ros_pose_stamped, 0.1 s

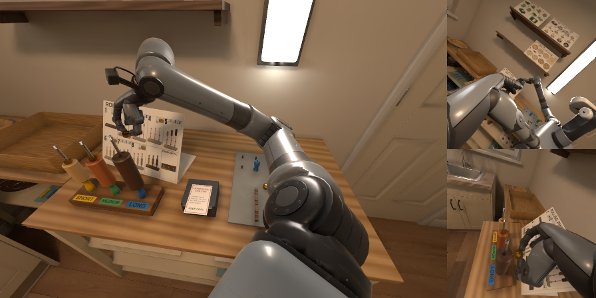R 555 -178 308, -8 33 -94, 100 7 -6, 6, tips 17 29 108, 25 59 109, 6 45 63, -14 43 56. L 169 295 547, -27 -93 -24, -96 28 -1, 96, tips 17 13 122, 29 -106 123, 6 -107 125, -18 -107 121. Base. Head -49 40. Camera 106 -64 568, 50 -58 -64, -76 -65 0
right_pose: {position: {x: 0.5547, y: -0.1777, z: 0.3076}, orientation: {x: -0.677, y: -0.715, z: -0.094, w: 0.145}}
right_gripper: {position: 0.0062}
right_thumb: {thumb_x: 0.0167, thumb_y: 0.0292, thumb_z: 0.1077}
right_index: {index_x: 0.0250, index_y: 0.0591, index_z: 0.1093}
right_middle: {middle_x: 0.0056, middle_y: 0.0447, middle_z: 0.0632}
right_ring: {ring_x: -0.0136, ring_y: 0.0429, ring_z: 0.0560}
left_pose: {position: {x: 0.1690, y: 0.2948, z: 0.5465}, orientation: {x: 0.472, y: -0.631, z: 0.372, w: 0.491}}
left_gripper: {position: 0.0960}
left_thumb: {thumb_x: 0.0169, thumb_y: 0.0127, thumb_z: 0.1219}
left_index: {index_x: 0.0291, index_y: -0.1060, index_z: 0.1235}
left_middle: {middle_x: 0.0056, middle_y: -0.1069, middle_z: 0.1246}
left_ring: {ring_x: -0.0180, ring_y: -0.1070, ring_z: 0.1210}
base: {forward: 0.0000, left: 0.0000, turn_left: 0.000}
head: {pan: -0.862, tilt: 0.696}

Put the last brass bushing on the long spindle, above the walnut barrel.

right_pose: {position: {x: 0.5669, y: -0.1593, z: 0.3275}, orientation: {x: -0.676, y: -0.715, z: -0.097, w: 0.145}}
right_gripper: {position: 0.0000}
right_thumb: {thumb_x: 0.0187, thumb_y: 0.0381, thumb_z: 0.1027}
right_index: {index_x: 0.0240, index_y: 0.0491, index_z: 0.1042}
right_middle: {middle_x: 0.0056, middle_y: 0.0448, middle_z: 0.0633}
right_ring: {ring_x: -0.0134, ring_y: 0.0430, ring_z: 0.0560}
left_pose: {position: {x: 0.1688, y: 0.2947, z: 0.5466}, orientation: {x: 0.471, y: -0.631, z: 0.372, w: 0.491}}
left_thumb: {thumb_x: 0.0168, thumb_y: 0.0126, thumb_z: 0.1220}
base: {forward: 0.0000, left: -0.0001, turn_left: 0.000}
head: {pan: -0.864, tilt: 0.695}
